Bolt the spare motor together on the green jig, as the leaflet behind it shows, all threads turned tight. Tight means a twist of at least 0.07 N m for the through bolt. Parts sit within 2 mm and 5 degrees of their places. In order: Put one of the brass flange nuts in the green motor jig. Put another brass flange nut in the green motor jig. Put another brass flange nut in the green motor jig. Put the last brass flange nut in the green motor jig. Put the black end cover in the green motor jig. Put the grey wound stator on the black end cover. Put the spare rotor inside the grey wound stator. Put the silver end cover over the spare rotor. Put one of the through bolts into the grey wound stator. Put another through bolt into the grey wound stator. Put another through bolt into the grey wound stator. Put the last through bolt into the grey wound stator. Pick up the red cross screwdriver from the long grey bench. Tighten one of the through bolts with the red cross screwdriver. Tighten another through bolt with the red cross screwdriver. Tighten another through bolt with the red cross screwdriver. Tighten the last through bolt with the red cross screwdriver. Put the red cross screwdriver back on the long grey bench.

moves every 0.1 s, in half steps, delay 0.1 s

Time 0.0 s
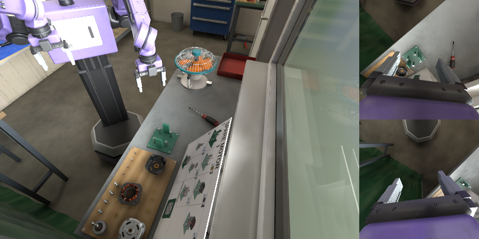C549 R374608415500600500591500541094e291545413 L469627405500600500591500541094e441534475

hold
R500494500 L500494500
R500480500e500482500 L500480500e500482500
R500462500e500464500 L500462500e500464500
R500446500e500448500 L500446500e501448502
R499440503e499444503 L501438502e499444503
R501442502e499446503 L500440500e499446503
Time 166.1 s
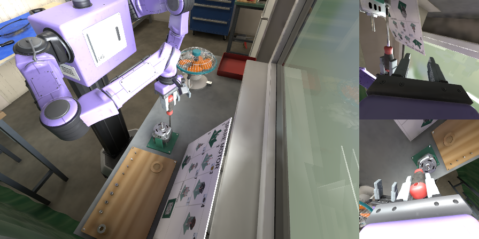C549 R489632381500600500443500418033e428587324 L505643406544506410590501544047e499558452

R499500498500354500500
R499500498500354500500e499552513
R499500498500354500500
R499500498500362500500e500550517
R501504497500402500500
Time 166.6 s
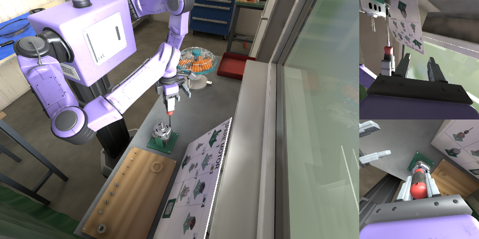C549 R489632380500600500547500412033e428597327 L505643406544506410590501544047e499558452

R500506500500458500500
R500506500500534500500
R498506501500594500500e497470486
R498504501500632500500
R499502503498646501500e501452485
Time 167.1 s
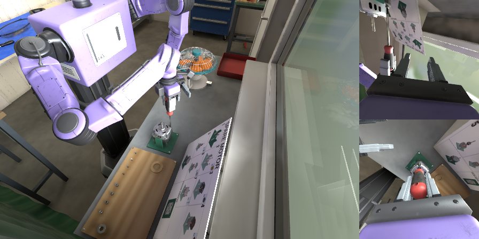C549 R489633380500600500545500411033e427600327 L505643406544506410590501544047e499558452

R501502502499650503500
R501502502499650503500e503460492
R501502502500650500500
R501502502500648500500e502462495
R503502501500648500500
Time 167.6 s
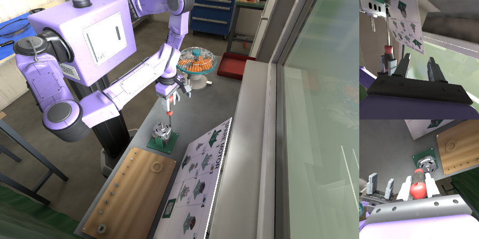C549 R489633381500600500448500414033e427590325 L505643406544506410590501544047e499558452

R503502501501648502500e503456497
R503502501501648502500
R503502501500648500500e502458499
R502502499500648500500
R502502499500648500500e501460502
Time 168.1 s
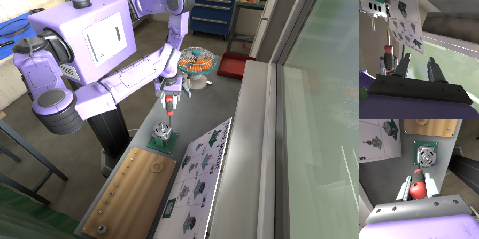C549 R489633381500600500402500520033e428579324 L505643406544506410590501544047e499558452

R503502497500650500500
R503502497501650502500e501464504
R503502497501648502500
R501502497500648500500e500460506
R499502498498648501500
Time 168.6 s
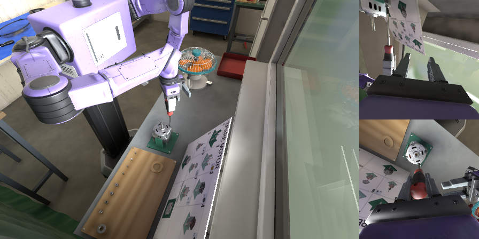C549 R490633380500600500476500597033e428570324 L505643406544506410590501544047e499558452

R499502498498648501500e499458509
R499502498500648500500
R499502496500640500500e498458511
R499502498500600500500
hold
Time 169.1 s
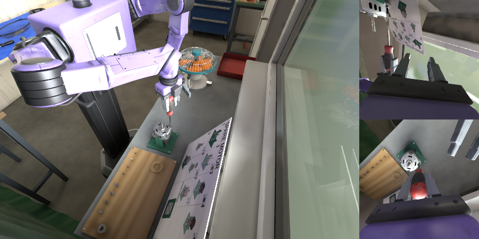C549 R489633380500600500575500566033e428560327 L505643406544506410590501544047e499558452

hold
hold
hold
R500498500500492500500
R500496500500476500500
R500494500500436500500e502524493
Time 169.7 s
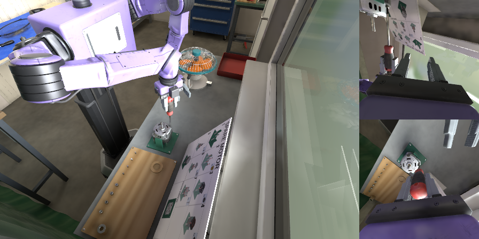C549 R489633380500600500583500556033e427557327 L505643406544506410590501544047e499558452

R501494502500394500500
R501498502500366500500e501548487
R501500502500356500500
R501500502500356500500e503548492
R501498502500354500500
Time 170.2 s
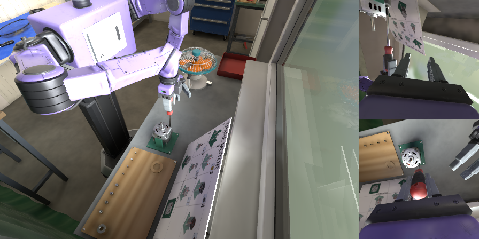C549 R489632380500600500523500597033e428564325 L505643406544506410590501544047e499558452

R500500504500354500500e502546495
R499500503500354500500e500550494
R497500503500354500500
R498500501500354500500e499544496
R498500501500354500500
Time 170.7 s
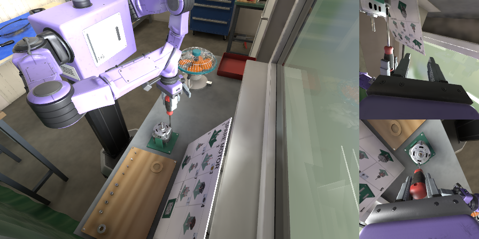C549 R489632381500600500424500564033e428574324 L505643406544506410590501544047e499558452

R498500501500354500500e497548499
R496498501502354499500
R496500501502354499500e496550501
R497500499500354500500
R497500499500354500500e498548505
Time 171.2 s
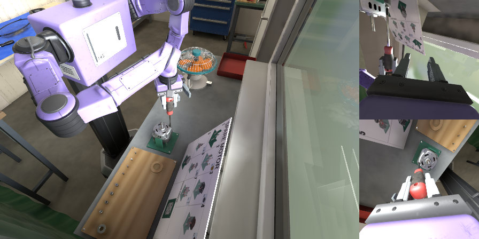C549 R489632381500600500408500461033e428584324 L505643406544506410590501544047e499558452

R499500498500352500500
R497500499500352500500e497552510
R499500498500354500500
R499500498500354500500e499552513
R501500497500354500500
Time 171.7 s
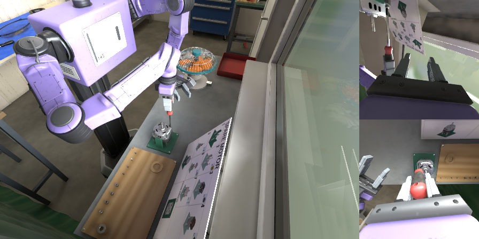C549 R489632380500600500484500401033e427594326 L505643406544506410590501544047e499558452

R501500497500362500500
R501502497500404500500
R500506500500458500500e498506501
R498506501500534500500
R498504501500594500500
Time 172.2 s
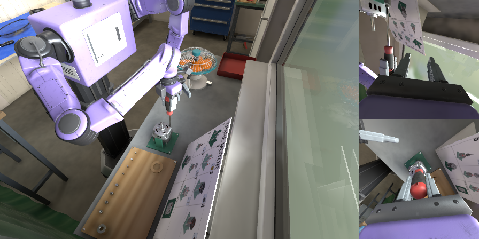C549 R489632380500600500571500430033e427601328 L505643406544506410590501544047e499558452

R498504501500634500500e498456484
R499502503500646500500
R499502503498648501500e500458489
R501502502498648501500
R503502501501648502500e502456493
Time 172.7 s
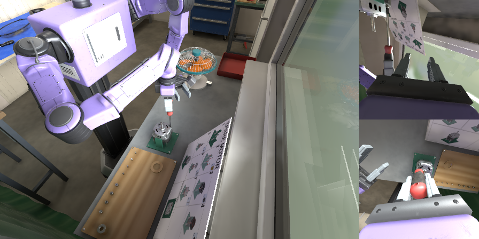C549 R489633380500600500502500400033e427592325 L505643406544506410590501544047e499558452

R503502501501650502500e502456495
R503502501500650500500
R503502501498648501500e504456499
R503502501498648501500
R503502501498648501500e503460501
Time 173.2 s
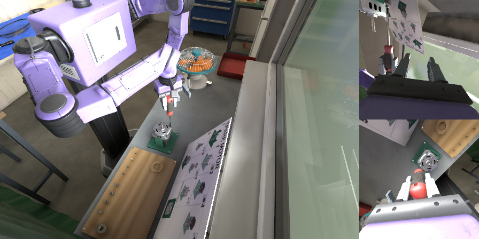C549 R489633381500600500406500465033e428582324 L505643406544506410590501544047e499558452

R502502499500648500500
R501502497500648500500e501464502
R503502497500648500500
R503502497500648500500e502462506
R503502497500648500500
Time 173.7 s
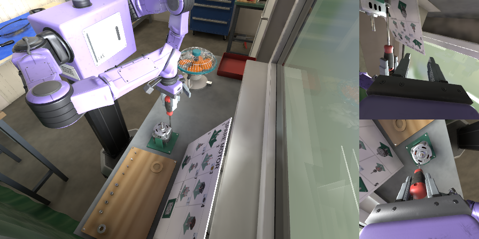C549 R489633381500600500428500569033e428572324 L505643406544506410590501544047e499558452

R501502497500650500500e498458507
R501502497500650500500
R499502496500648500500e500458511
R499502496500648500500
R499502498498640501500e501462513
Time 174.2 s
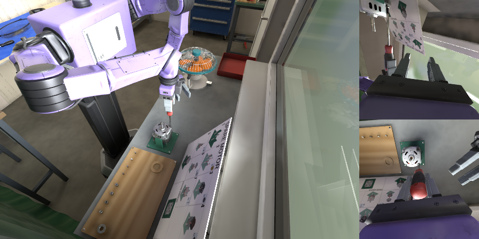C549 R490633380500600500531500595033e428562326 L505643406544506410590501544047e499558452

R499502498498600501500
hold
hold
R499502498500502500500
hold
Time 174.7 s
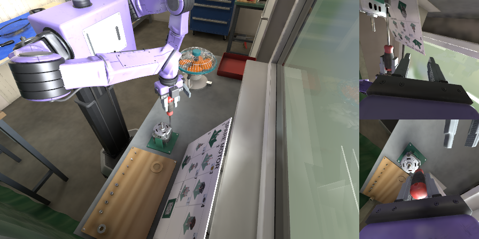C549 R489633380500600500583500556033e427557328 L505643406544506410590501544047e499558452

R500502500500498500500
R500498500498490501500
R500496500498476501500
R503494501500436500500
R501494502500396500500e500532489
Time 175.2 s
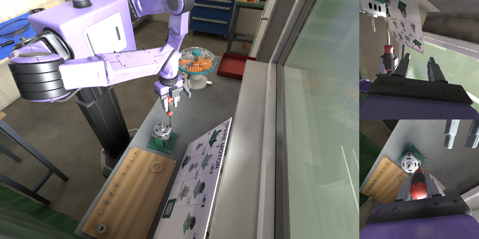C549 R489633380500600500581500559033e427557327 L505643406544506410590501544047e499558452

R501496502500366500500
R501500502500356500500e501550487
R501500502500354500500
R500500504500354500500e500548489
R499500503500354500500
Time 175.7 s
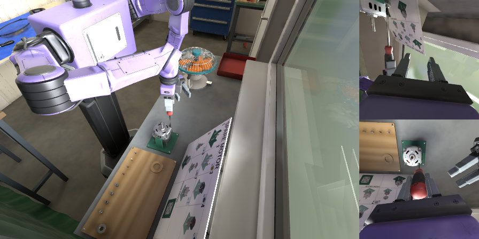C549 R490632380500600500502500600033e428565325 L505643406544506410590501544047e499558452

R499500503500354500500e499548492
R498500501500354500500
R498500501500354500500e498548494
R498500501500354500500
R496500501500354500500e497548497
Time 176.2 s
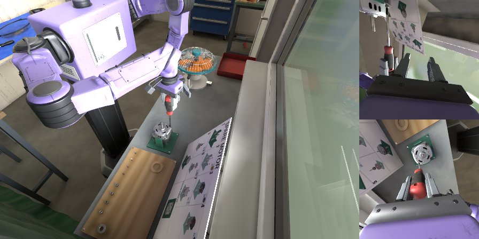C549 R489632381500600500411500546033e428574324 L505643406544506410590501544047e499558452

R496498501500354500500
R496500501500354500500e499552503
R498498501500352500500
R497500499500352500500e498550505
R499500498500354500500
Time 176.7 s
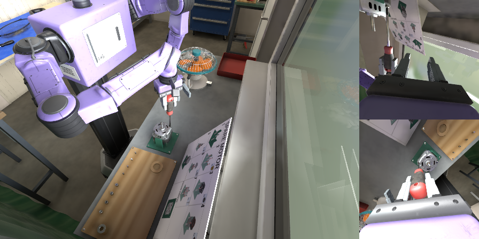C549 R489632381500600500419499441033e428584324 L505643406544506410590501544047e499558452

R499500498500354500500e496550506
R499500498500354500500
R499500498500354500500e498550511
R499500498501354502500
R501500497501362502500e499548515
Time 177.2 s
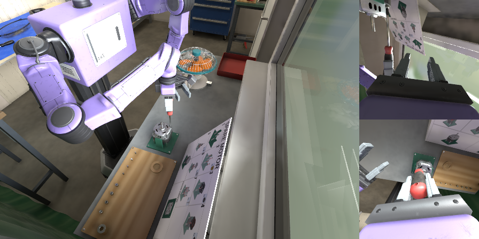C549 R489632380500600499516499401033e427594326 L505643406544506410590501544047e499558452

R501504497500402500500
R500506500500458500500
R498506501500534500500
R498504501498596501500e497470486
R498504501500634500500
